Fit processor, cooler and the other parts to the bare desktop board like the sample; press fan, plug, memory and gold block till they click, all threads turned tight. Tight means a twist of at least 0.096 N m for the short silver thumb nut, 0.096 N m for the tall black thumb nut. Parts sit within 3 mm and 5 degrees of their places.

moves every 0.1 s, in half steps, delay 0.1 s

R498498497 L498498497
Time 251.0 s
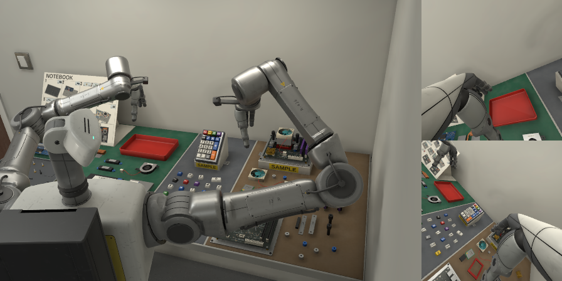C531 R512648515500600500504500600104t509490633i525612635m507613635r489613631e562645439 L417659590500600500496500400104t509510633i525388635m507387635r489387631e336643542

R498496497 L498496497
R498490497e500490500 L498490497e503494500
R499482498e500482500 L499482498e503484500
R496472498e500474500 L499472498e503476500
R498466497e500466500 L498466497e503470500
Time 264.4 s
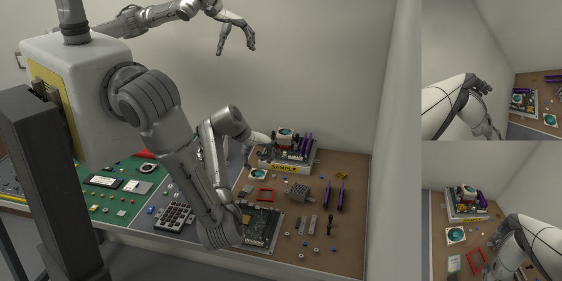C531 R524686526500600500595499530037t513514627i516586628m506547580r489543571e489672439 L509605582500600501405500467104t509510633i525388635m507387635r489387631e415585620

R478548514499548498500t500502498i500496499e448510550 L416590504500538500500
R478548514499548498500i500497500e450506554 L416590504500538500500
R478548514500548497500t500501499e452504552 L418588503498538501500
R481548511500546497500t500502500e456500552 L420588502498538501500
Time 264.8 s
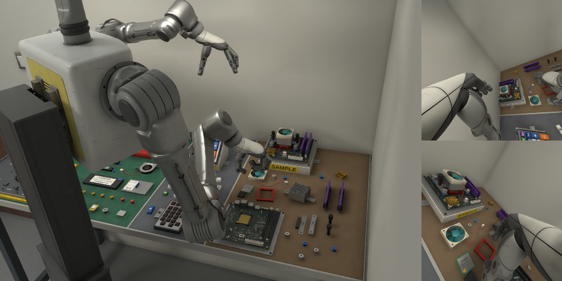C531 R519696530501600500600499496029t514519623i517580624m506547580r489543571e478675449 L492624583501600501400501494104t509510633i525388635m507387635r489387631e392596624

R484546512500542500500t500501501e463498547 L420588502498538501500
R485542511500536500500t500503500i501495499m500500499r500501499e473496542 L420588502500536500500
R486538508500530500500t500499500i500500499m500499500r500501500e492494533 L420588502500536500500
R488536507500526500500t500502499i500501500e507494527 L419588497500536503500
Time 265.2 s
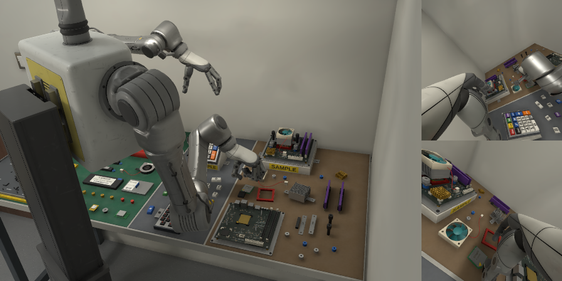C531 R515706533502600500593498464025t515521623i517576623m506547580r489543571e470674459 L474645584501600500403501524104t509510633i525388635m507387635r489387631e365602622

R491530504500522500500e511494522 L423588492500536503500
R496520501e507496512 L428586483500534500500
R500510500500504500500t500501500e504498505 L435582475500530500500
R500506497 L439576468500526500500
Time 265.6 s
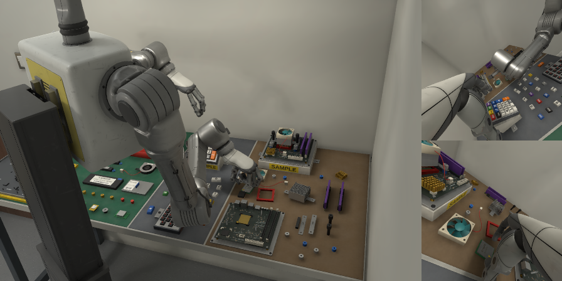C531 R514712534502600499588498452025t515522622i517579624m506547580r489544571e471674462 L460661583501600500410501545104t509510633i525388635m507387635r489387631e354602619

L446572463501522502500
L451568456501520502500
R500500497 L459564453498518501500
L466552460498514501500
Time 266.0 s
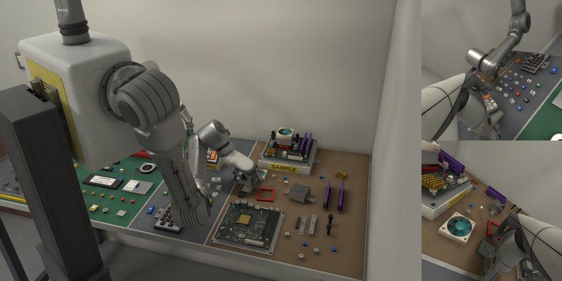C531 R514713534502600499588498452024t515522622i517579624m506547580r489544571e471674462 L449676576501600500419500559104t509510633i525388635m507387635r489387631e348606616

L476536470500510500500
L487516482
hold
hold
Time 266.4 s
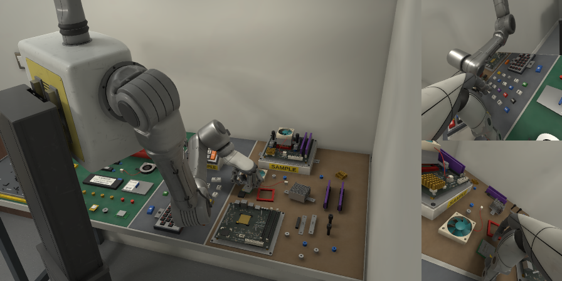C531 R514713534502600499588498452024t515522622i517579624m506547580r489544571e471674462 L443684570501600500424501565104t509510633i525388635m507387635r489387631e345610613

hold
hold
L500498497
R502498496 L502496496
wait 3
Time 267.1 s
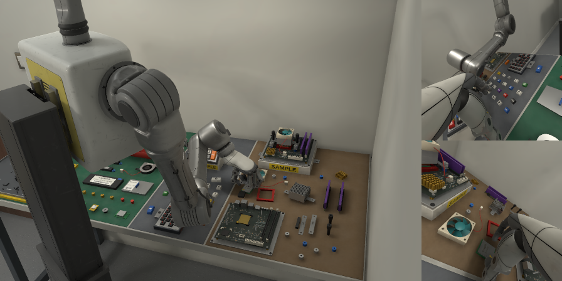C531 R514713534502600499588498452024t515522622i517579624m506547580r489544571e471674462 L444684570501600500424501565104t509510633i525388635m507387635r489387631e346611613

R499504496
R498510494501500502500
R498514494
R499512496
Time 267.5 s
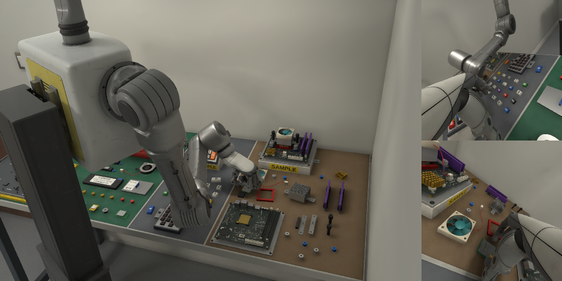C531 R514714533501600499588499452024t515522622i517579624m506547580r489544571e471674461 L444684570501600500424501565104t509510633i525388635m507387635r489387631e346611613

R500510497
R500506497502500499500
hold
hold
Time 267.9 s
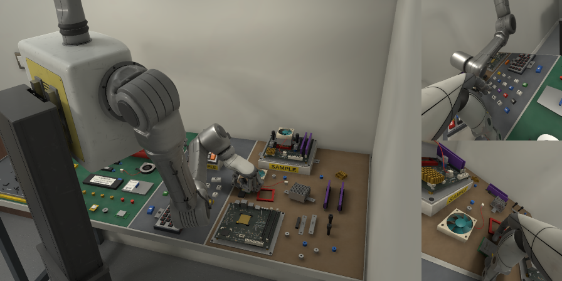C531 R514716533501600500588499452024t515522622i517578623m506547580r489544571e470674461 L444684570501600500424501565104t509510633i525388635m507387635r489387631e346611613

hold
Rt500503500i500497500
Rt501505500i501495500
hold
Rt501504500i501495500
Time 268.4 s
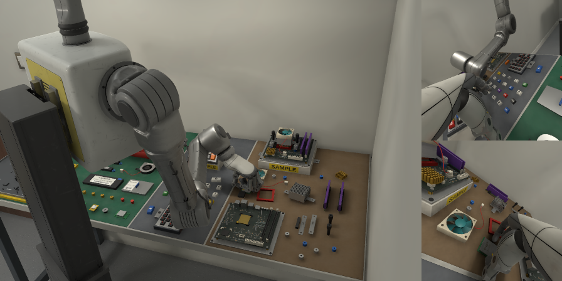C531 R514716533501600500588499452019t516526622i517576623m506546580r489544571e470674460 L444684570501600500424501565104t509510633i525388635m507387635r489387631e346611613

Rt500504500i500495500
Rt501504500
Rt500502499i500498499
R499502498t500507498i501492497m500500497r500500498
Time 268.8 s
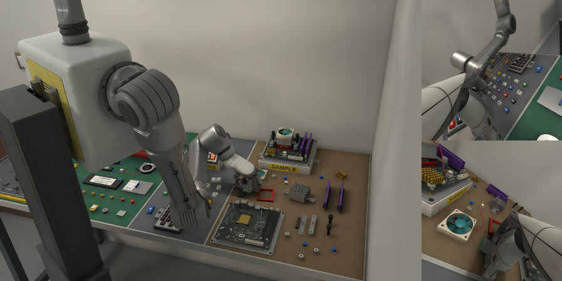C531 R514716533502600500588499452016t516528622i517574623m506546580r489544571e470674461 L444684570501600500424501565104t509510633i525388635m507387635r489387631e346611613

Rt501512496i502487495r500500497
Rt501514496i502486495m501500496r500500497
R499500498t501514496m501500497r500500497
R499496498t501514496m500500497r500500497
R500492497t501514496m500500497r500500497
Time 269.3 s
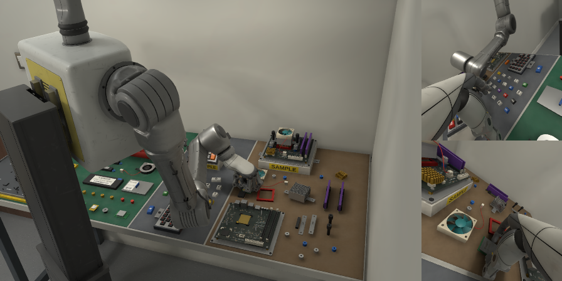C531 R514716533501600500588499452016t516528622i517574623m507547575r489544567e470674461 L444684570501600500424501565104t509510633i525388635m507387635r489387631e346611613

R500486497t501514496m500500497r500500497
R500478497t500513497i502487496m500500497r500501497
R499468498t500513497m500500497r500501497
R499456496t500513496i502487495m500500497r500501497
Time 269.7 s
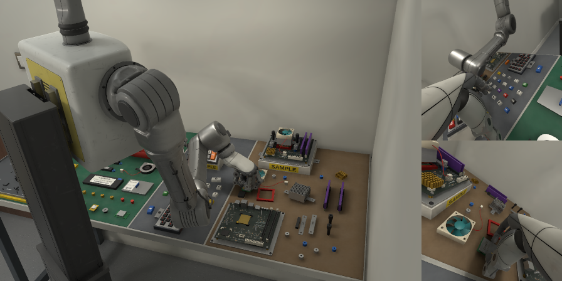C531 R514712533501600500588499452013t516530622i518572624m507547571r489545563e470674461 L444684570501600500424501565104t509510633i525388635m507387635r489387631e346611613

R500442493t500513496m500501498r500501498e495498511
R497444475500498500500t500513496m500501498e477502499
R493460446500496500500t500513496m500501499r500501499e466510470
R490480421500494500500t500513496m500501499e471514440
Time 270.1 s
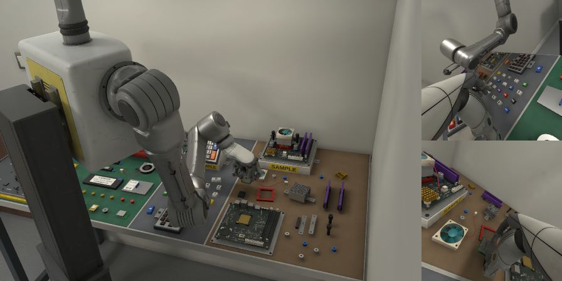C531 R514703531501600500588499453014t516530622i518572624m507548568r489546561e469674461 L444684570501600500424501565104t509510633i525388635m507387635r489387631e346611613

R490494411499492498500t500513496
R490500411497492500500t500513496
R490500411497492500500t500513496
R490500411498492501500t500513496
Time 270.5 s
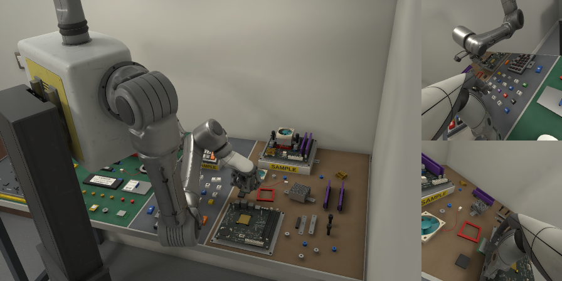C531 R512701513501600500591499458014t516530622i518572624m507548568r489546560e463677446 L444684570501600500424501565104t509510633i525388635m507387635r489387631e346611613

R488500412500492500500t500513496
R490506418500492500500t500513496e489496414
R493516429499494498500t500513496e492492421
R493524443499496498500t500513496e493490436
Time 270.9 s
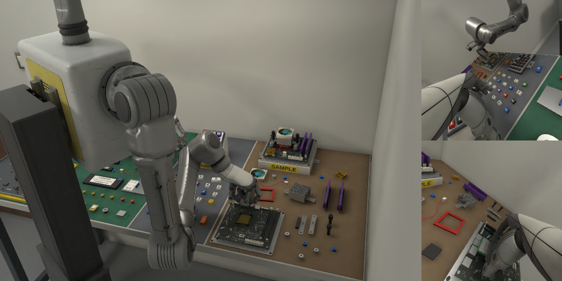C531 R510702496501600500593499463014t516530622i518572624m507548568r489546560e460677428 L443684570501600500424501565104t509510633i525388635m507387635r489387631e346610613

R495528459498498501500t500513496
R497526475498498501500t500513496
R499518488t500513496
R498512494t500513496
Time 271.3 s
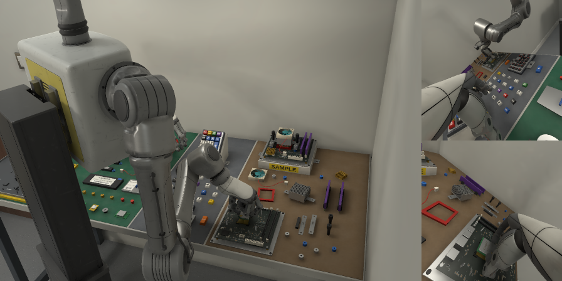C531 R509707489501600499594498465014t516530622i518572624m507548568r489546560e458675417 L444684570501600500424501565104t509510633i525388635m507387635r489387631e346610613

R500506497t500513496
R500502497t500513496
Rt500513496
Rt500513496
Rt500513496
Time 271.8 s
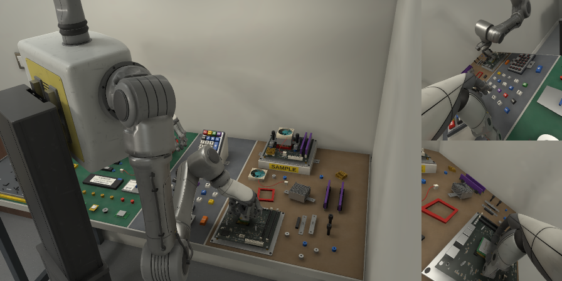C531 R509709489502600499594498465014t516530622i518572624m507548568r489546560e458675416 L444684570501600500424501565104t509510633i525388635m507387635r489387631e346610613

Rt500513496
Rt500513496
Rt500513496
Rt500513496
Rt500513496
R498502497504500499500t500513496
R496504495513500498500t500513496
R495506494513502498500t500513496
R495508494509502499500t500513496
R498506497t500513496
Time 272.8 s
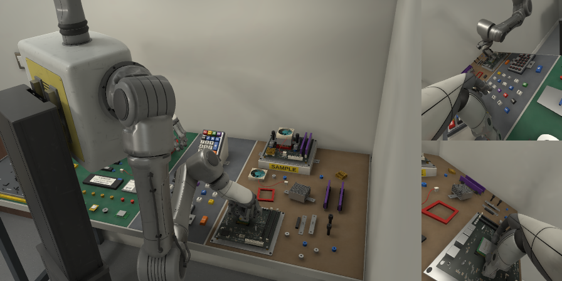C531 R508710489503600506593500464014t516530622i518572624m507548568r489546560e455674413 L444684570501600500424501565104t509510633i525388635m507387635r489387631e346610613

R500504497t500513496
R500502497t500513496
Rt500513496
R499502498t500513496
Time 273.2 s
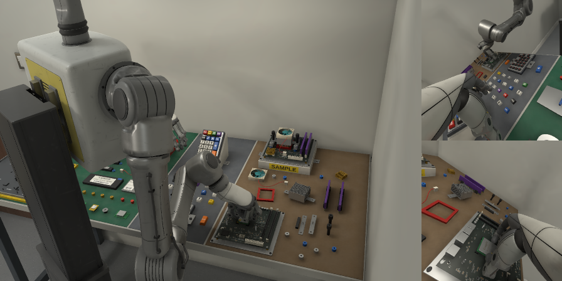C531 R508711489503600506593500464014t516530622i518572623m507548568r489546560e455674413 L444684570501600500424501565104t509510633i525388635m507387635r489387631e346610613

Rt499513496
Rt499513496
Rt499513496
Rt499513496
Rt500507498i501493498
Rt500500501i500499500
Rt500499500i500501500
hold
Rt500498500i500502500
Rt500498500i500502500
Rt499496500i499504500
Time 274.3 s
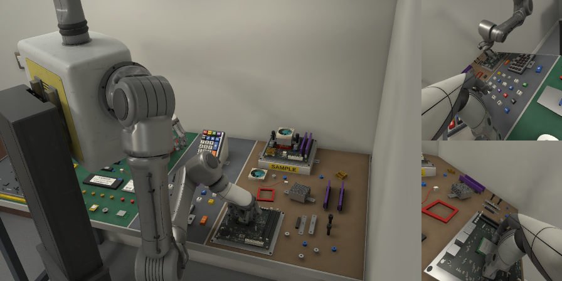C531 R508711489503600506593500464016t516528623i518573623m507548568r489546560e455674413 L444684570501600500424501565104t509510633i525388635m507387635r489387631e346610613

Rm500499503r500499503
Rm500499506r500498506
Rm500500506r500497507
R504486502t500497500i500502500m500500507r500499506
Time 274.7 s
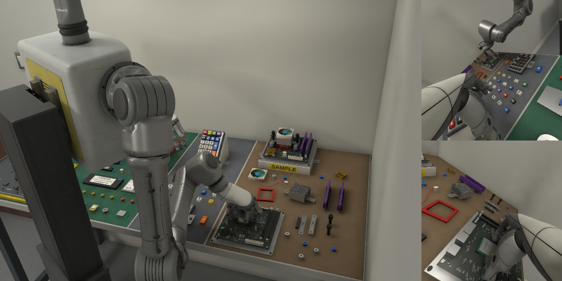C531 R508711489503600506593500464021t515525623i517577623m507547571r489545563e455674413 L444684570501600500424501565104t509510633i525388635m507387635r489387631e346610613

R508464511500498500500t499494500i499506500m500500506r500499505
R522452534498494501500t498491503i499509503e537510545
R543454565496492501500i500507504m500500502r500500502e561514577
R559472591494490499500i500504503m500500501e575512599
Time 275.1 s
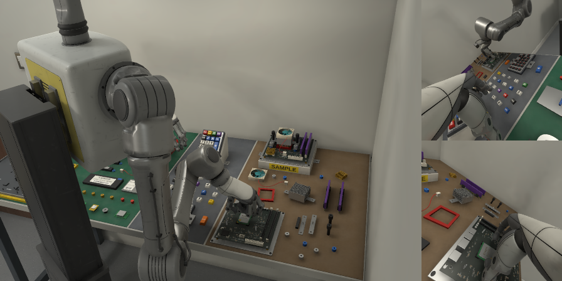C531 R510705492503600506594500466030t514519623i516583624m507547579r489543570e458675417 L443684570501600500424501565104t509510633i525388635m507387635r489387631e346610613

R566492605494488499500t500498501m500500501e574504605
R563512600494488499500e567496592
R554526587496488501500
R544534567497490500500
